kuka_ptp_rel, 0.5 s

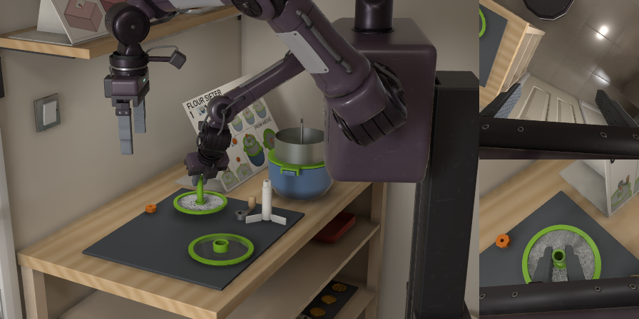R joints 48 75 -79 92 -46 -47 -23, 464 -545 103, 29 -54 -79, -88 -48 0, 17. L joints 145 23 -130 96 -72 47 153, 493 143 465, 0 0 -100, 0 100 0, 110. Torso joints 908. Base. Camera 198 1490 927, 7 -93 -35, -100 -7 0

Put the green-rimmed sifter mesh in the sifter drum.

R: PTP_REL {A1 2.28, A2 15.92, A3 5.64, A4 13.15, A5 -13.54, A6 4.53, A7 10.49}
R: GRIP(0.8)
L: PTP_REL {A1 -0.10, A2 -0.14, A3 -0.04, A4 -0.20, A5 0.02, A6 0.05, A7 -0.06}
